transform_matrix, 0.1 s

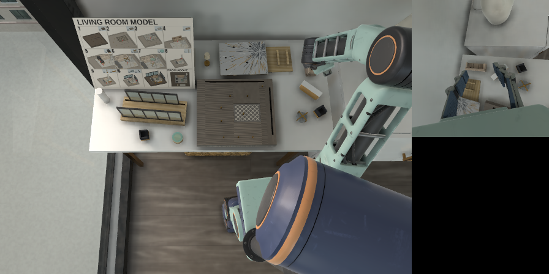R 491 -203 212, 32 -46 -83, -94 -28 -21, 72. Base. Camera 0 270 1172, 26 -3 -96, -12 -99 0
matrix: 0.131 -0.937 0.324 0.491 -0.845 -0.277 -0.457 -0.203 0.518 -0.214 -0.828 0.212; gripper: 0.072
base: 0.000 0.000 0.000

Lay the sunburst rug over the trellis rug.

matrix: 0.265 -0.849 0.457 0.511 -0.851 -0.428 -0.303 -0.191 0.453 -0.309 -0.837 0.204; gripper: 0.061
